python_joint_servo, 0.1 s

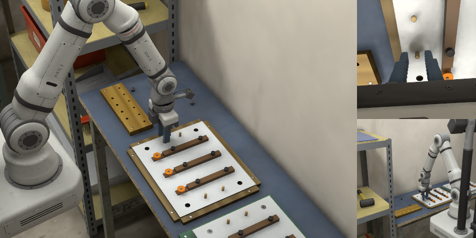R joints 7 29 127 0 25 -2, 471 -48 43, 0 0 -100, -8 -100 0, 26. Torso joints 544. Base. Camera -238 -1203 1344, 41 62 -67, 84 -55 0
arm.servo_j([0.115, 0.500, 2.213, -0.002, 0.430, -0.030])
arm.gripper.move(0.026)
torso.move(0.544)
base.move(0.000, 0.000, 0.000)

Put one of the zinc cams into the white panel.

arm.servo_j([0.048, 0.447, 2.186, -0.003, 0.510, 0.037])
